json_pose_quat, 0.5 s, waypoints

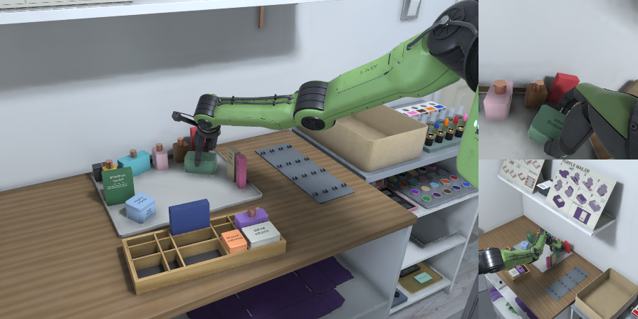R 461 -684 49, 16 -5 -99, -29 -96 0, 59, tips 16 11 124, 22 84 125, 5 85 125, -10 40 66. Base. Camera 550 453 662, -16 -86 -48, -99 17 2
{"arm": {"position": [0.461, -0.684, 0.049], "rotation": [0.012, 0.986, -0.146, 0.085], "gripper": 0.059, "thumb": [0.016, 0.011, 0.124], "index": [0.022, 0.084, 0.125], "middle": [0.005, 0.085, 0.125], "ring": [-0.010, 0.040, 0.066]}, "base": [0.000, 0.000, 0.000]}

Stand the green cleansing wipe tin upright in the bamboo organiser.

{"arm": {"gripper": 0.035, "thumb": [0.017, 0.026, 0.125], "index": [0.021, 0.074, 0.125], "middle": [0.004, 0.074, 0.125]}}
